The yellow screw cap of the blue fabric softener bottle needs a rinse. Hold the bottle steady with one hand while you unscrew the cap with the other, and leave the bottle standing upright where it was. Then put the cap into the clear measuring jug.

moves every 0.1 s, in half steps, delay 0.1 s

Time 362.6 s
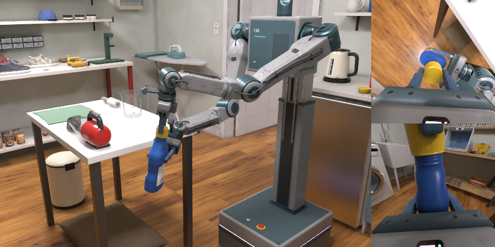C518 R467642579464524410407482532065e553619692 L473613581483598505511497599048e564577615

R502488504 L516438498
R494486508494506501500 L519436493497502501500
R484486513492512502500 L521444487493508503500
R467486521486522503500 L523468480490518508500
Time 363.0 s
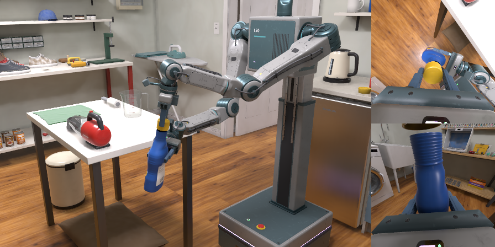C518 R466642580463523410407482534065e553619692 L475604580482598505511497599048e564576615

R454488529485532504500 L522490474487526513500
R440492539483540503500 L520508470483532518500
R434498545486544500500 L517516471481534521500
R432504544488542497500 L514516476481532521500
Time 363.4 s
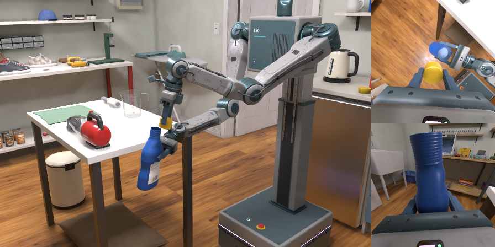C518 R458642584448516416415485550065e553620693 L477603575476597500525506597048e566580615

R434506538490538493500 L512514482481530521500
R433502528491536492500 L510512485484528520500
R427490516491538489500 L509510487484530520500
R418472503491540489500 L509510487483534522500
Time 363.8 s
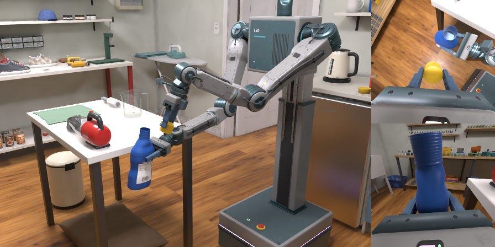C518 R447644590431514429427491568065e550619692 L479606572465593496539519590048e571588616

R418442493491544492500 L512510489480536523500
R421416488493546493500 L513510492479538524500
R433396491493548496500 L513508494479538524500
R447388500495548497500 L512508496478538522500
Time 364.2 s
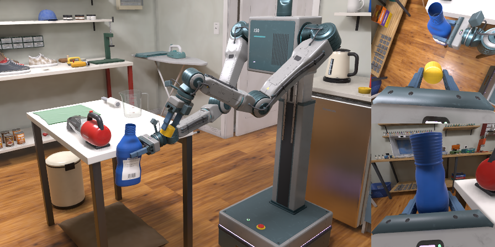C518 R433638589417516447446498584065e542612684 L480608570452588495553533578048e576595618

R462386510497548498500 L512506501478538522500
R474388521497548498500 L512506503478538522500
R483392532498550496500 L513508506478540522500
R492398540498550496500 L512508508478540522500
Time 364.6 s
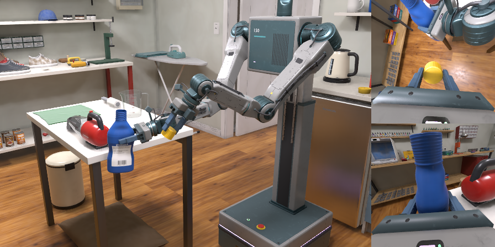C518 R426622590406518471470500595065e539604675 L481610570441581496563549560048e581601619

R500406550499550494500 L513508509478540522500
R507414558500548493500 L512508511479540520500
R513424567499548490500 L513508513478538522500
R518430574499548490500 L513508516478538522500
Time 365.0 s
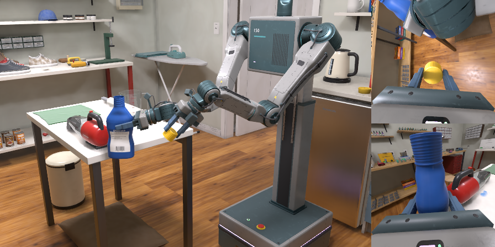C518 R425610598403524497497500600065e539599669 L482612571432574501568562539048e587606619

R521440584498548489500 L513508516478538522500
R521446591498548489500 L513508516478540522500
R516456605498546489500 L515508517480540523500
R510466618499546490500 L515510517480538523500
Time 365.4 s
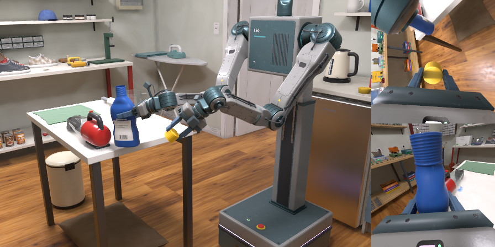C518 R428603611408532522523500597065e539597667 L484614573425566508566573516048e593611619

R497478630501542496500 L517510518479538524500
R482486638500538500500 L515508520479538524500
R466492641501532506500 L518508519479536527500
R455496639502526511500 L518506519479536527500
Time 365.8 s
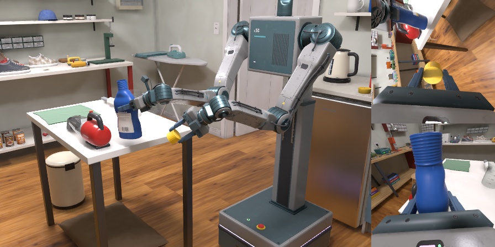C518 R427601631416536542544498590065e537599670 L486617576420557518557582494048e598614618

R449500630504520515500 L520508516480534530500
R451504616504514515500 L522506514480532530500
R461508587506508513500 L523504513479530532500
R474516560503506509500 L524504511480528530500
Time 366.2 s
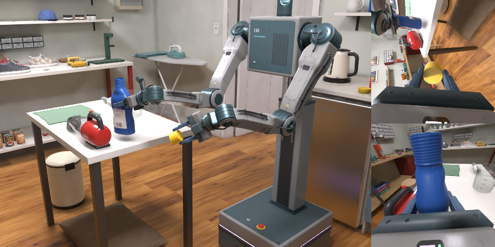C518 R419603651419530551554500584065e531604681 L488618578416546527541588475048e604617617

R488520533 L520502509483522525500
R499524516 L517498507488516521500
R503522507 L512498503
R505516503
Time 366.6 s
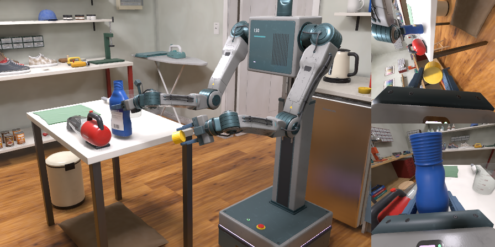C518 R416607656420527553555501583065e528606686 L491619579414538534525590463048e608619615

L506496502498502503500
R504500501502500501527
R504496501
hold
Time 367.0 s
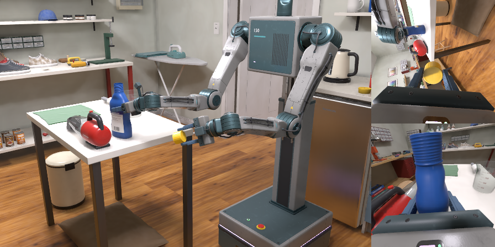C518 R416610657420527553555501583065e529607686 L491619580413536535522590462048e609619615

hold
hold
hold
R502500501
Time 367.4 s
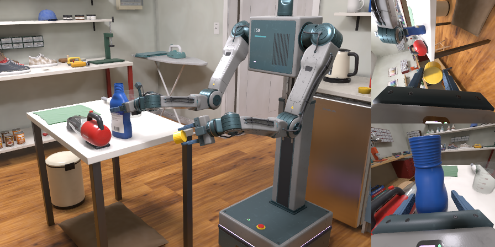C518 R416609657419526553555501583092e529606686 L492619580413536535522590462048e609619615

hold
hold
hold
hold
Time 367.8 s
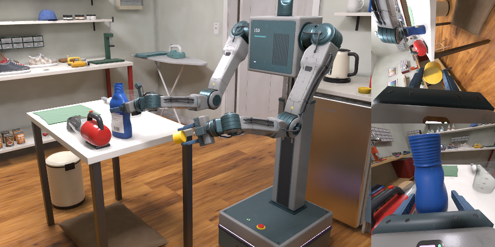C518 R416610657420526553555500583092e529607686 L492619579413536535522590462048e609619615

R502498501 L499498502
R499500502
L499498502
hold
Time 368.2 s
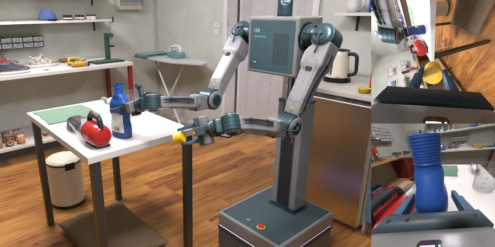C518 R416610657420526553555500583092e529607686 L491619580413536535522590462048e609619615

hold
R504496501
R513486494
R526474486
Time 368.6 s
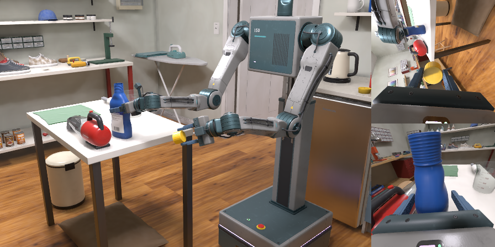C518 R416610657420526553555500583092e528606686 L491619580413536535522590462048e609619615

R544454474
R557436466
R567418458
R567406458
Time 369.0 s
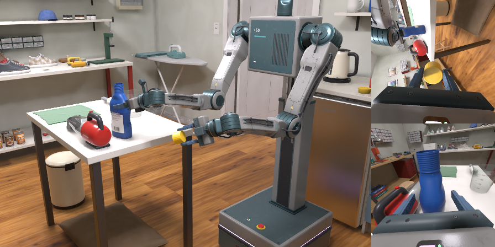C518 R422603652419526553555500583092e532607683 L491619580413536535522590462048e609619615

R564404459498500499500
R557410461497500498500
R549436463491498492500
R539468463483496486500
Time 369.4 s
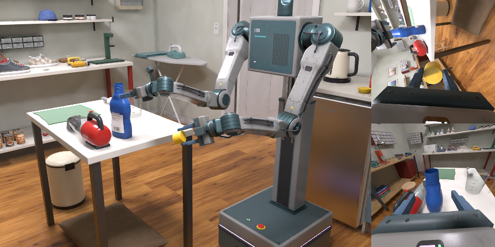C518 R432589646420528553555501584092e538605676 L491619580413536535522590462048e609619615

R530506460476494479500
R523532458469494474500
R522548452466494468500
R523554451465492467500
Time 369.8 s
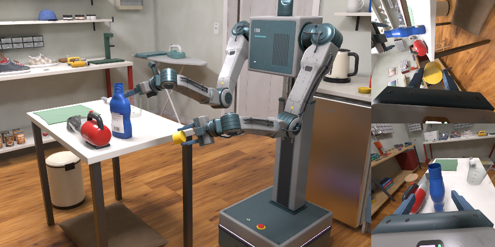C518 R437590639422543545553506585092e540602671 L491619580413536535522590462048e609619615

R528552447466492465500
R534550446466490465500
R539544442466490465500
R543540442467490463500
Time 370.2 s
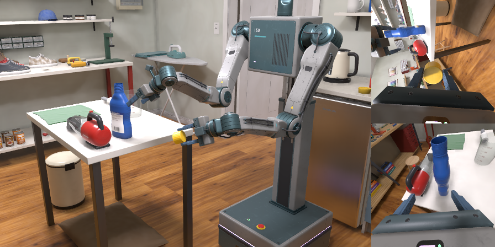C518 R441598630431565532551512585092e539600670 L491619579413536535522590462048e609619615

R547534440467490463500
R551530438468488462500
R557524437470486463500
R560518436471486461500
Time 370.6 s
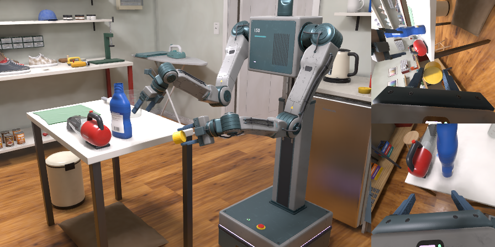C518 R448605620444582515549518586092e539599669 L491619579413536535522590462048e609619615

R564512437471486461500
R567506439471486461500
R571500441472484462500
R571496444473484461485
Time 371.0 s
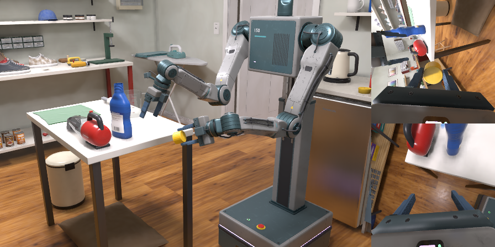C518 R458607610462592497546522586092e538597667 L491619579413536535522590462048e609619615

R571498444473486461500
R567504444472486459500
R562510443473488458500
R560514444473488458500
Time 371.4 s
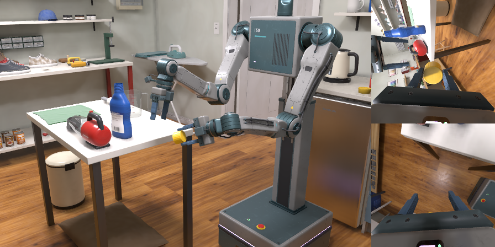C518 R469607600483597481544525586077e537596667 L491619580413536535522590462048e609619615

R561510445476490457500
R563506446476488457500
R564498451477488458500
R561494456479490459500
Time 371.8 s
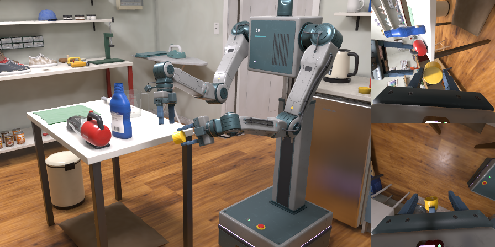C518 R479609591507594468544526586077e534595667 L491619579413536535522590462048e609619615

R551490467485492466500
R540490476487494472500
R526492486
hold
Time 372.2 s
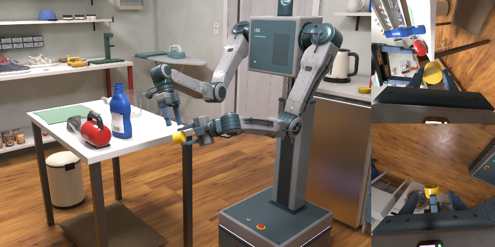C518 R487609586526588461545525586077e532593667 L491619579413536535522590462048e609619615

R506496499498498496500
hold
hold
hold
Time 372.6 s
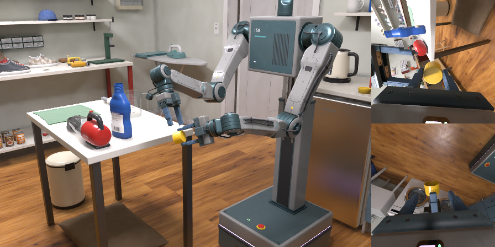C518 R488608585529587460545525586077e532593667 L491619580413536535522590462048e609619615

R502508497
R506520492499500502500
R509536482
R511548476
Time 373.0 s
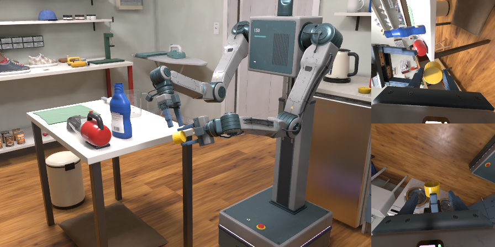C518 R488610584529587459545525586077e532593667 L491619580413536535522590462048e609619615

R512550475
R513546477500500500482
R511536483
R509526489
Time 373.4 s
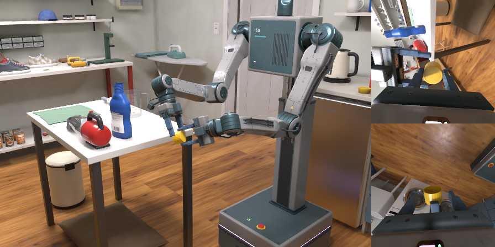C518 R490618580529587460545525586077e534594666 L491619579413536535522590462048e609619615

hold
hold
hold
R502498501499500502460
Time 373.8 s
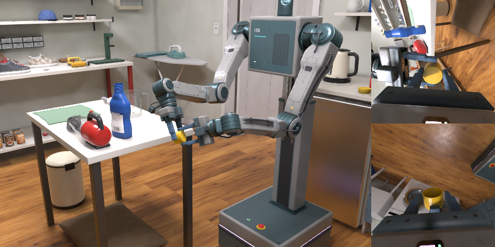C518 R490621579529587460545525586059e535594666 L491619579413536535522590462048e609619615

R502498501499500502460
R502498501500500500490
R502498501500500500490
R502498501500500500490
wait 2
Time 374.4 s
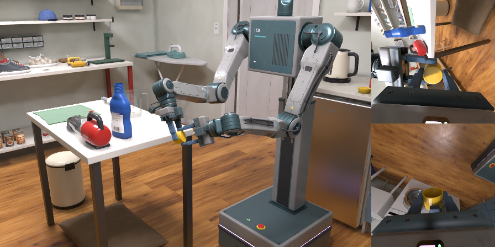C518 R490621579529587459545525586048e535594666 L491619579413536535522590462048e609619615

hold
hold
L501496503500502500522
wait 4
R501496503 L502498501
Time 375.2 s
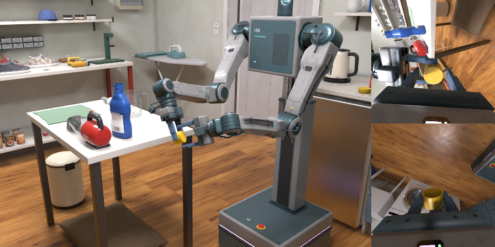C518 R490621578528587459545525586048e535594666 L491619580414536535522590462070e609619615

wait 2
L503496499
hold
R496498507 L510494499
R482500517501500503500 L519490496
R464496536500500507500 L536484490499498497500
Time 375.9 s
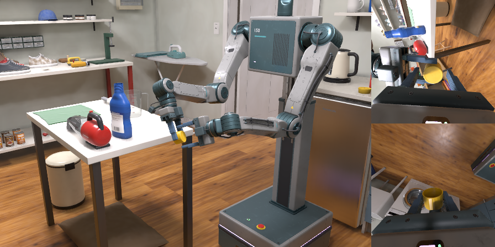C518 R490621579528587459545525586048e535594666 L492619579414536535522590462070e609619614

R447490558499500512500 L551480481498498496500
R437480583499500516500 L562480476493496488500
R434468602498498521500 L566486474489492481500
R435460615499500523500 L564492473485490473500
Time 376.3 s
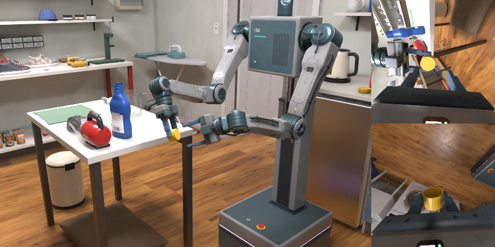C518 R483620586524588459543528586048e532596670 L498617576414539534524589461070e614620613

R436454621498500525500 L561500474480486465500
R438454625498502525500 L558504474478486461500
R440454626498502525500 L558506474477484458500
R440454626496504524500 L558506474477484458500
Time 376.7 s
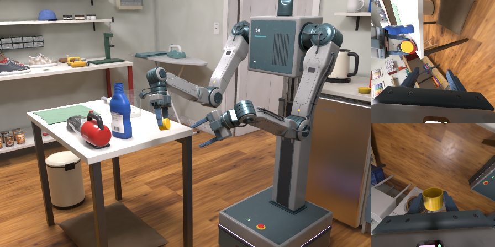C518 R473614604512590458539535585048e528603681 L508617572420555524541579455070e617621611

R441454627496504524500 L558506474477484458500
R443452625496504524500 L560504475476484457500
R444452626496504524500 L560504475476484457500
R446450627499504523500 L561504474476484457500
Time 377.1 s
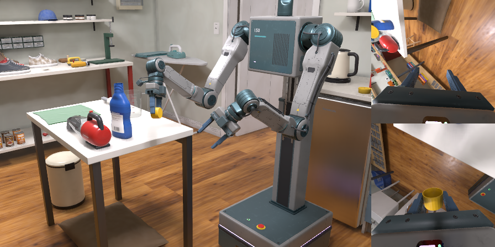C518 R463607625499590456536542584048e522608696 L517618568434574509562561451070e616621612

R448452629500502522500 L562504472477484456500
R449452630501502520500 L561502474477484458500
R449456630504500519500 L560502475479484459500
R450460632505500518500 L555500479481486463500
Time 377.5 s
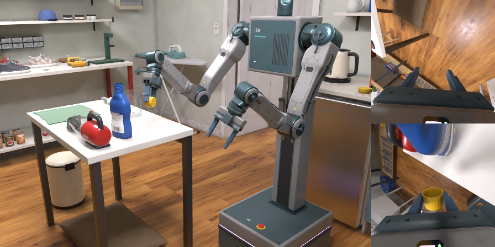C518 R454600645487589455532546583048e514609715 L527619563453588494578538450070e612620615

R450462632509500516500 L546500482484490470500
R449470634512502511500 L532498488488494478500
R446476635514502507500
R446482635518504502500 L509498497497498493500
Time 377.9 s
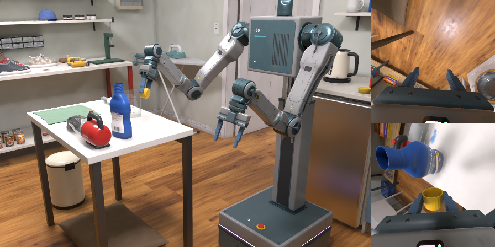C518 R446594666479589459528546584048e506604737 L534620560470594483586519453070e609619617

R445490636520506499500
R445496636522508496500
R445500636523510494500
R446504637523510491500
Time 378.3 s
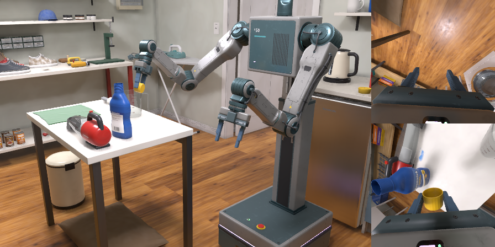C518 R436593688478592469530537588048e501595757 L535620560472594481587516453070e608619618

R450506640524512490500
R454508640525514488500
R459510641524514485500
R462510639523516484500
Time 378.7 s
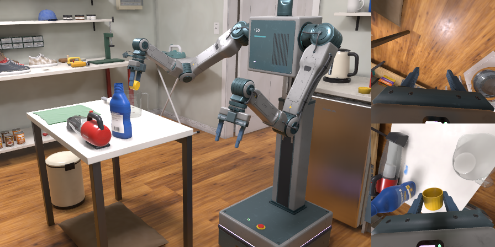C518 R428594710481597482537524590048e499586770 L535620560473594481587516454070e608619618

R466508636523516484500
R474504625519514486500
R483502601517510490500
R491500571510508492500
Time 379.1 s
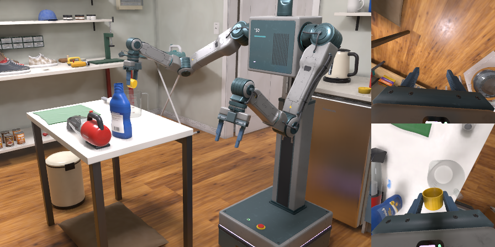C518 R421596731490599495546509588048e498578778 L535620560473594481587516453070e608619618

R498498539
R501496517
hold
hold
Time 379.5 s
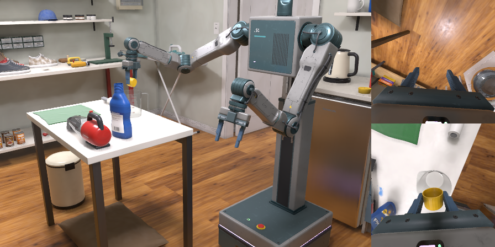C518 R420597740493600500549504587048e498575781 L535620560473594481587516454070e608619618

hold
hold
hold
L503498499
R504496498 L504500498
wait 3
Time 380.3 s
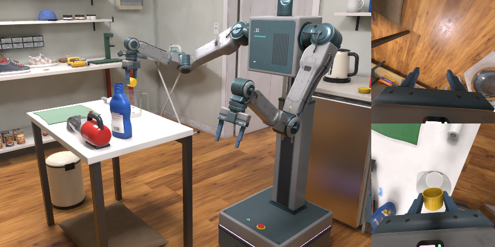C518 R420596741493600500550504587048e498575781 L535620560473594481587516454070e608619617

hold
R502506501
R500518500
R500538500
R498556499
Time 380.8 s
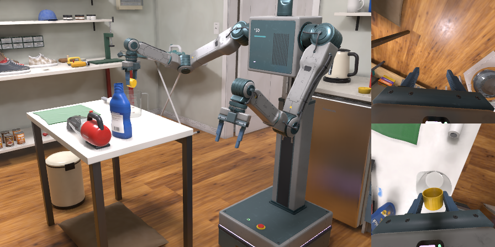C518 R420598741493600500550504587048e498576781 L536620559473594481587516454070e608619617

R500576500
R500590500
R502596501
R502594501
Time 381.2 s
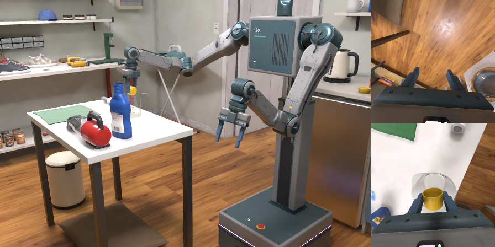C518 R419611740493600500550504587048e500580780 L535620559473594481587516454070e608619617

R503582499
R504570501
R504550501502500501500
R504536501
